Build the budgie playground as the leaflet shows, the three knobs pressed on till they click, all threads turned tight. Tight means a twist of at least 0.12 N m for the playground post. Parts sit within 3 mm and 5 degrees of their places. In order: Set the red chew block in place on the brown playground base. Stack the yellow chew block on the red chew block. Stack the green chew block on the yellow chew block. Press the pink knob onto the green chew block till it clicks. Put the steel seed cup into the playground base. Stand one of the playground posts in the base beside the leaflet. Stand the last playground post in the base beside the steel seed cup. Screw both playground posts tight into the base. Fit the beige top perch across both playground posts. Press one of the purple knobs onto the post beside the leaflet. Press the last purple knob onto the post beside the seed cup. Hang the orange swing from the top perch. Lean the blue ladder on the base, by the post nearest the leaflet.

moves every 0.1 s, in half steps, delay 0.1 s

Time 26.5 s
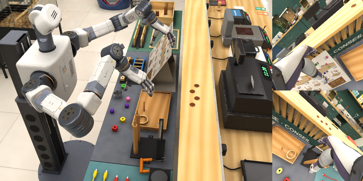C540 R503702491500600500599500485096t515488623i521606624m504606625r487607622l472604602e448678421 L537699585500600500401500515096t515512623i521394624m504394625r487393622l472396602e474695647

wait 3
R500502500e500496497 L500502500e498496503
Re500492497 Le496492505
Re498488496 Le494488508
Re498488496 Le494488508
Re499486494 Le494484508
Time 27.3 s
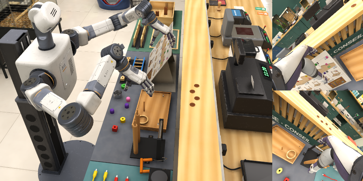C540 R503703491500600500599500485096t515488623i521606624m504606625r487607622l472604602e448677420 L537699585500600500401500515096t515512623i521394624m504394625r487393622l472396602e474694648

Re499484494 Le491482508
Re499482494 Le490480510
Re499480494 Le490478510
Re499478494 Le490476510
Re499478494 Le490474510
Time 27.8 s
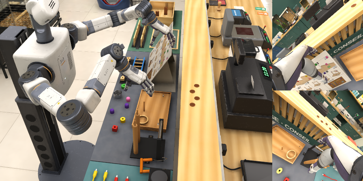C540 R503702491500600500599500485096t515488623i521606624m504606625r487607622l472604602e448673419 L537699585500600500401500515096t515512623i521394624m504394625r487393622l472396602e472689650

Re498478496 Le488472509
Re498476496 Le488470509
Re498476496 Le488470509
Re498476496 Le488470509
Re498476496 Le490470507
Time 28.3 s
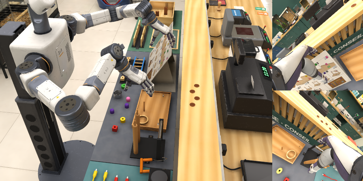C540 R503703491500600500599500485096t515488623i521606624m504606625r487607622l472604602e448667418 L537699585500600500401500515096t515512623i521394624m504394625r487393622l472396602e469682652

Re500476497 Le490472507
Re498478499 Le491472506
Re498480499 Le491474506
Re498480499 Le492476504
Re498482499 Le495476504
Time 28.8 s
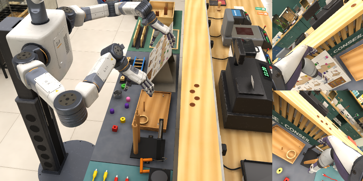C540 R503703491500600500599500485096t515488623i521606624m504606625r487607622l472604602e447660417 L537699585500600500401500515096t515512623i521394624m504394625r487393622l472396602e466673654

Re498484499 Le495478504
R500498500e498486499 Le496482502
Re500486500 L500496500e496484502
Re500490500 Le497488500
hold
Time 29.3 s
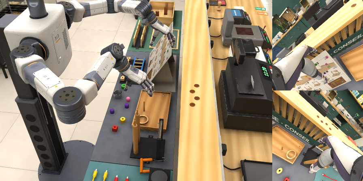C540 R503703491500600500599500485096t515488623i521606624m504606625r487607622l472604602e447657417 L537699585500600500401500515096t515512623i521394624m504394625r487393622l472396602e465669655

hold
hold
hold
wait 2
Li501500500r500516501l500505502
Li502500500m501500500r500543492l502529507
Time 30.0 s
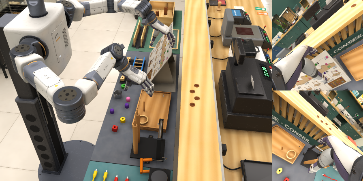C540 R503703491500600500599500485096t515488623i521606624m504606625r487607622l472604602e447656417 L537699585500600500401500515096t515512623i521394624m504394625r487394622l472396602e465669655

Li502500500m502500500r502562465l506558491
Lr503548448l507559463
Ll505533455
Ll501507468
Ll500499489
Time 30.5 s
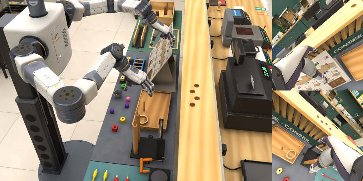C540 R503703491500600500599500485096t515488623i521606624m504606625r487607622l472604602e447656417 L537699585500600500401500515096t515512623i523394624m506394625r490460574l479462574e465669655

Lt500497501i501504501m500504500r500500495l500500495
R495498484501496496500 L491508488t500488501i501515501m500512500
R489496464503490490500 L480518473m500512500
R479496434503484482500 L462534447500502500500t500487500i500511500m500512500
R470494410505478476500 L448544426500504500500t500489500i500511500m500512500
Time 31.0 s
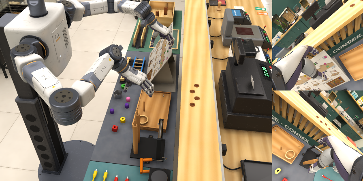C540 R503702488503600501599497488096t515488623i521606624m504606625r487607622l472604602e442656413 L535701583500600500401500515082t515502625i524408626m506404625r490460566l478461560e465669654

R459492392506472472500e319494418 L436554412500504500500t500487500i500512500m500512500
R451492381507470468500e289486435 L429560407500504500500t500486500i500511500m500512500
R442492380507468468500 L427562403500504500500t500489500i500510500m500512500
R440494383508468469500 L429562407500504500500t500491500i500505500m500505500
R453494413506476475500 L447548428t500498500i500504500m500505500
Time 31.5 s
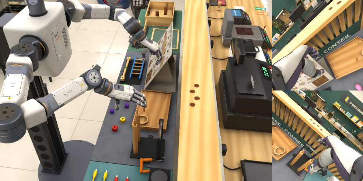C540 R493700461526596509596473511096t515488623i521606624m504606625r487607622l472604602e397655397 L520714561500600500402500519046t515484624i524423626m506422625r490460566l478461560e470678645

R472494447505488484500 L469530457t500498500
R484498471502492491500 L484518475t500498499i500504499m500503499l500500499
R487498478502492494500 L487516480t500499500i500501500m501501500
R485498476502492494500 L484514481500502500500t500497500i500502500m500502500
R484498475503494492500e468492509 L484512478t500500501i500499500m500500501e508506486
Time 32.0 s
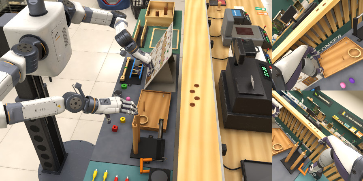C540 R486699447538591516588459523096t515488623i521606624m504606625r487607622l472604602e373649398 L511722549500600500402500519036t515479624i524429625m506427625r490460566l478461559e473686636

R482498474502494491500 L484512478i500499500
R484498475500492493500 L486514479t500501500m500499500
R485500474500494493500 L484516478
R485500474502494494500 L484516478500502500500
R480498473502494494500 L482516477
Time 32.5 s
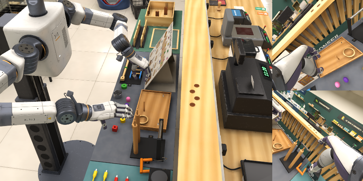C540 R481699441543588520584453527096t515488623i521606624m504606625r487607622l472604602e366646400 L507726544500600500402500520037t515479625i524428625m506427625r490460566l478461559e475689632

R479496472502492491500 L479516474
R478498473502492491500 L480516473
R479498474502492491500e466534515 L482516474
R479498474500492493500e474530515 L484516475500502500500
R479498474500492493500e476530515 L481516476
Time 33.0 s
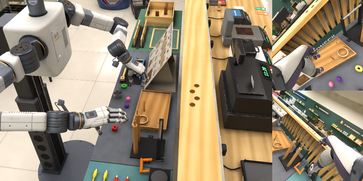C540 R476698434547585524579447531096t515488623i521606624m504606625r487607622l472604602e356654404 L502730537500600500402500521037t515479624i524428625m506427625r490460566l478461559e475693626

R474498468503490490500e470534517 L474524465
R458498449504486485500e460554527 L454542438500502500500e504534438
R451498441503484482500e462564531 L437556413502504501500e501544416
R460498453502486487500e476552525 L430560403500504500500e492548404
R476500472503492492500e490532513 L427564403500504500500e483550402
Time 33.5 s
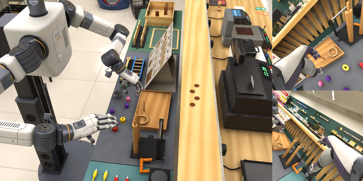C540 R468697424554579530569438538096t515488623i521606624m504606625r487607622l472604602e347665410 L493739524500600500403500524037t515479624i524428625m506427625r490460566l478461559e476700613

R491500488501496498500e498514506 L429564405e476546402
L434560411500504500500e472540407
L440556420e468534419
L452550437e471526438
L472542464
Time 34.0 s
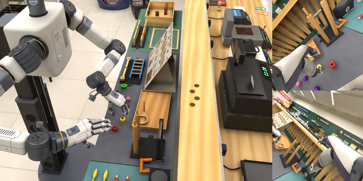C540 R465697420555577533566436540096t515488623i521606624m504606625r487607622l472604602e346670412 L475754501500600501404500526037t515479624i524428625m506427625r490460566l478461559e470711589

L490530487497502500500
L500516500
hold
hold
hold
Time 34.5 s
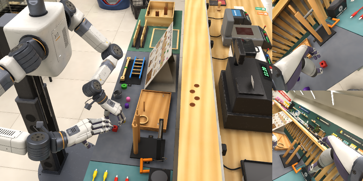C540 R465697420555577533566436540096t515488623i521606624m504606625r487607622l472604602e346670412 L472761496500600499404500527037t515479624i524428625m506427625r490460566l478461559e467713585

hold
L500500500
hold
hold
L500518500
